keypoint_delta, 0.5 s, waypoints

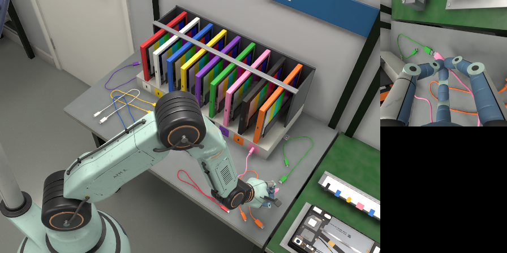R 260 1148 613, 63 69 36, -59 73 -35, 0, tips 0 -6 145, 9 3 145, -7 4 146. Base. Camera 1205, -1 79 62, 100 1 0

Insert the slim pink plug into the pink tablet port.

R492453545475532485464535466t500515491i479489486m522488484 B500500500
